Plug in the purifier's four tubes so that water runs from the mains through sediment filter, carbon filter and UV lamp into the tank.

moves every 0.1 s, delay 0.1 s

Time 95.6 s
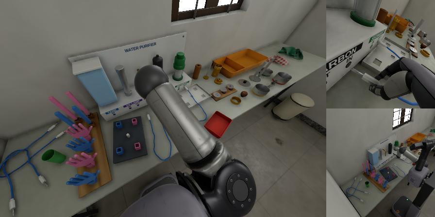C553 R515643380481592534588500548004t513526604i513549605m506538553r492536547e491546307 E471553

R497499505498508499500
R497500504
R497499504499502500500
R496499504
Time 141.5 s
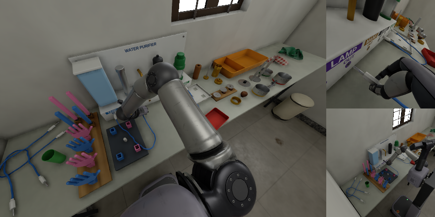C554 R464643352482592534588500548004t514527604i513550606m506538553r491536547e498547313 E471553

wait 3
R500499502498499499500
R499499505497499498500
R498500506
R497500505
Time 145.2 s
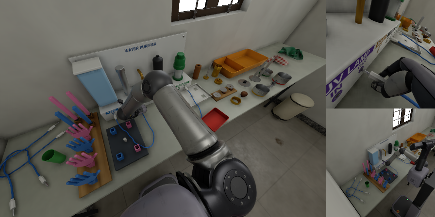C554 R461647359478588541588500548000t513533603i514543604m506538554r491536548e494553313 E471553

Rt505531481i507471479m500500501
R497499501t505531481
R496498504t505532479i507471478m499500500r499500499
R495498506t507535475i508468473
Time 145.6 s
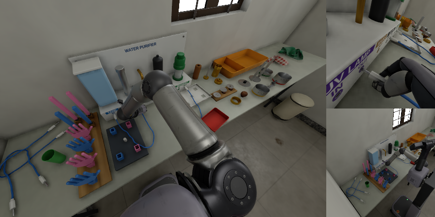C554 R460648359478588541588500548000t512535602i515541603m506538553r492536548e494553312 E471553

R494498508t509538471i509465468r499501499
R493498510t511538468i510464465m500499500
R492498511t512538468
R491497511t512537470i510464466
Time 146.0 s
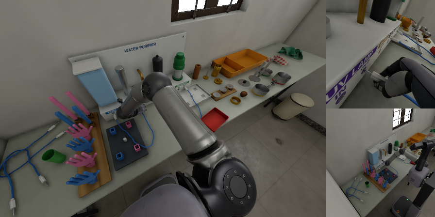C553 R459648361478589541588500547000t508538601i515541602m505539552r491536547e493555313 E471553

R493497509
R493496510
R492496511
R491497513
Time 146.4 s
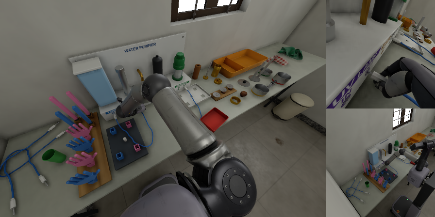C553 R458648363478589541588500547000t507538600i515540602m505539551r491537547e493556314 E471553

R490497514
R489497515
R491497513
R493496510
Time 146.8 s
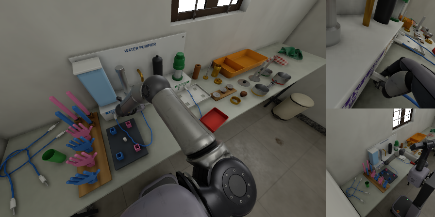C553 R457648365478589541588500547000t507538600i515540602m505539551r491537547e493558314 E471553

R492496511
hold
hold
R495497507
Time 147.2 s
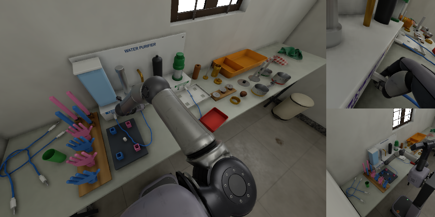C553 R456648366478589541588500547000t507538600i515540602m505539551r491537547e492559315 E471553

R498497503502499501500
R500497499503499501500
R502497495
R502496495502499501500
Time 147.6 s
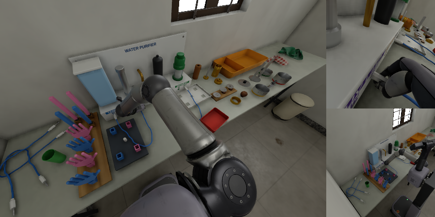C553 R457648365478588542588500547000t507538600i515540602m505539551r491537547e493557313 E471553

R502496495
hold
hold
hold
R501497497t511533475i508467472m500499502r500499501
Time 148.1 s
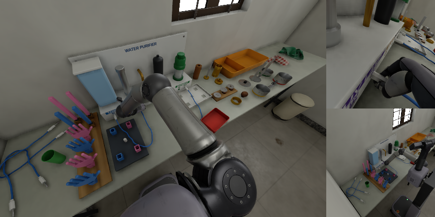C554 R458648364477588542588500548000t508538601i515540602m505539551r491537547e494556312 E471553

R501498498t508517491i504483490m500499503r500498503
Rt505492502i499508501m500497509r501498506
R501498499t505483504i498517503m500498511r500500506
R501495497t505482504i498519503m500499511r500499506
R503491495t502485502i498516502m500501508r500499505
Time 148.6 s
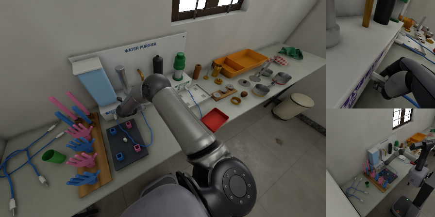C553 R457647364477587543588500548000t511531602i514547603m505536556r492535552e494556313 E471553

R505483490t500495501i499505501r500499502
R507473486500498500500t499500500i500499500m499501503
R509464481500494499500m499500500
R511458477499489498500m500500499
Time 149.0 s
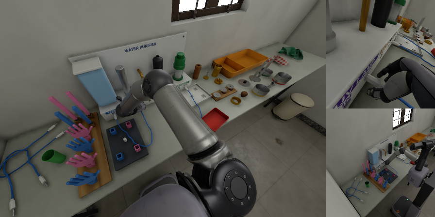C554 R459643362476587543588500548017t513519605i512560606m505537564r491534556e495551312 E471553

R513454474499481498500m500500498
R514450472498475497500
R514447470498470496500
R514445469497468496500t500501500
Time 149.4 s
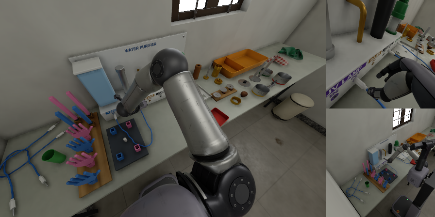C553 R463628354471588537577499564015t512520605i513558605m505537563r491534555e504534309 E471553

R514445468497466496500
R514445469497466496500
R513447470497468496500
R512451472498470496500
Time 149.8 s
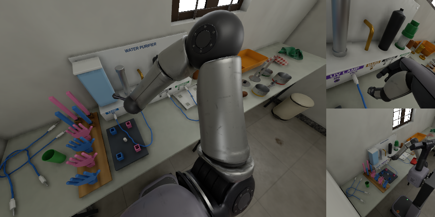C553 R467610344463591522548498588014t513521605i513558605m505537562r491534555e523518301 E471553

R510458476498475497500e558488475
R507466480499479498500e553499485
R505476486499485498500e542506495
R503484491499490498500e530508500
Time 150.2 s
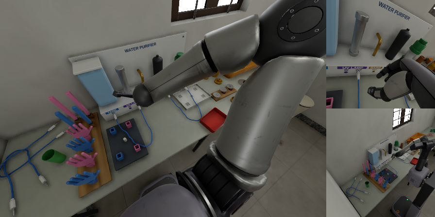C553 R471595335462592508519499598014t513521605i513558605m505537562r491534555e542512292 E471553

R501491495499494499500
hold
hold
hold
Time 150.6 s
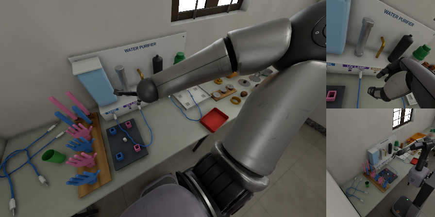C553 R472591333463593504509500600014t513521605i513558605m505537562r491534555e550515292 E471553

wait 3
R499500500
hold
hold
Rt500499500i500501500
Rt500493501i499509501
Rt500482501i499520501
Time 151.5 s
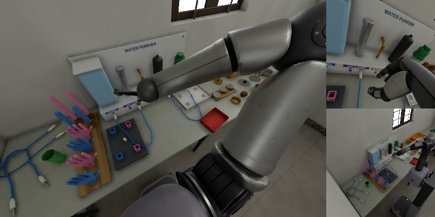C553 R472591333462593503509500600014t513520605i513559605m505537562r491534555e550515292 E471553

Rt500473499i500527499
Rt500475497i501522497
hold
hold
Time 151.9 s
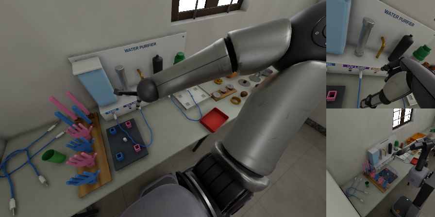C553 R472591333462593503509500600054t512494604i513586605m505537562r491534555e550515292 E471553

hold
hold
hold
B500501501
B502506506
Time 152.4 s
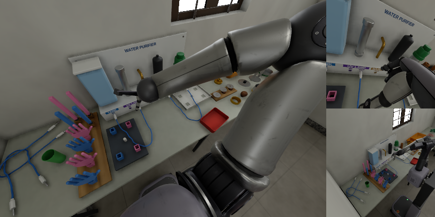C553 R472591333462593503509500600059t512490603i513585605m505537562r491534555e550515292 E471553

B505516515
B508528527
B511539537
B514548546
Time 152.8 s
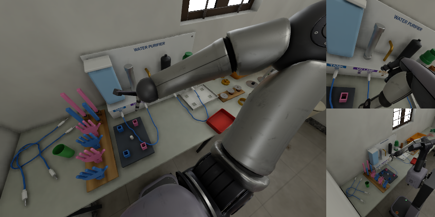C554 R471591332462592503509500600059t512490603i513585605m505537562r491534555e551514291 E471553

B516555553
B517560558
B517564561
B517565562
